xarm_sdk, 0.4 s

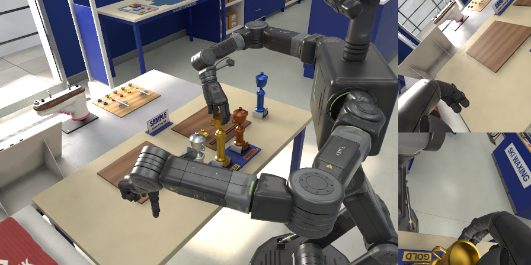R 388 -104 240, 0 0 -100, -51 86 0, 46, tips 14 16 124, 24 77 126, 7 78 125, -10 40 61, -21 40 54. L 518 397 297, 0 1 -100, -70 71 0, 65, tips 15 -7 124, 24 -87 126, 6 -87 125, -10 -40 66, -21 -39 60. Base. Camera 259 957 926, 16 -80 -58, -99 -16 -6
right.set_servo_cartesian([387.9, -104.1, 239.9, -180.0, -0.3, -149.2])
right.set_gripper_position(412)
right.move_thumb(14.1, 16.0, 124.3)
right.move_index(24.1, 77.0, 125.6)
right.move_middle(6.5, 77.9, 125.1)
right.move_ring(-10.0, 40.0, 60.7)
right.move_little(-21.4, 39.9, 54.2)
left.set_servo_cartesian([517.6, 396.6, 297.1, 179.8, 0.4, -135.6])
left.set_gripper_position(574)
left.move_thumb(15.2, -6.9, 124.2)
left.move_index(24.0, -86.8, 125.6)
left.move_middle(6.4, -86.7, 125.3)
left.move_ring(-9.9, -40.4, 66.1)
left.move_little(-21.4, -38.9, 59.5)
base.move(0.0, 0.0, 0.0)

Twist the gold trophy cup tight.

right.set_servo_cartesian([388.4, -104.0, 238.9, -180.2, 0.2, -193.9])
right.set_gripper_position(279)
right.move_thumb(17.4, 38.0, 120.3)
right.move_index(22.7, 66.0, 124.2)
right.move_middle(6.2, 65.4, 122.1)
right.move_ring(-10.0, 41.0, 57.7)
right.move_little(-21.4, 40.9, 52.2)
left.set_servo_cartesian([518.3, 397.1, 296.2, 179.7, 0.4, -135.6])
left.set_gripper_position(576)
left.move_thumb(15.3, -6.5, 124.2)
left.move_index(23.6, -87.4, 125.1)
left.move_middle(6.4, -86.5, 125.2)
left.move_ring(-9.9, -40.4, 65.3)
left.move_little(-20.9, -39.1, 58.9)
base.move(0.1, 0.0, 0.0)
